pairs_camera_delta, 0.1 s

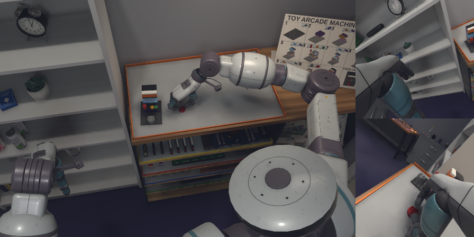R 18 -48 1429, -5 56 83, -94 26 -23, 10, tips 24 36 133, 26 80 135, 8 54 93. L -369 163 982, 0 55 83, 47 73 -49, 119, tips 21 14 152, 30 -130 154, 6 -130 154. Camera 1183, 0 -55 -83

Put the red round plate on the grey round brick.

R: position x=+1 y=+0 z=+0 grip=-3 thumb thumb_x=+0 thumb_y=+3 thumb_z=-1 index index_x=+0 index_y=-3 index_z=-1 middle middle_x=+0 middle_y=+0 middle_z=-4 | L: position x=+0 y=+0 z=+0
